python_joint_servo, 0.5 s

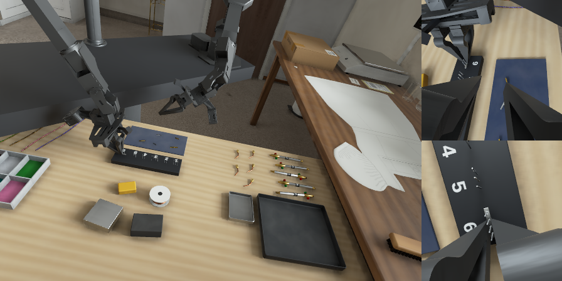R joints 52 32 118 -6 18 -166, 313 -153 27, 16 15 -97, 70 -71 0, 3. L joints 46 40 91 67 50 33, 318 -10 128, -31 -70 -65, -62 67 -42, 22. Camera 820 -384 558, -49 61 -63, 65 73 21
right.servo_j([0.915, 0.552, 2.057, -0.113, 0.311, -2.906])
right.gripper.move(0.003)
left.servo_j([0.810, 0.692, 1.580, 1.161, 0.881, 0.580])
left.gripper.move(0.022)

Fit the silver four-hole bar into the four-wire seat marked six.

right.servo_j([0.915, 0.552, 2.056, -0.123, 0.308, -2.899])
right.gripper.move(0.018)
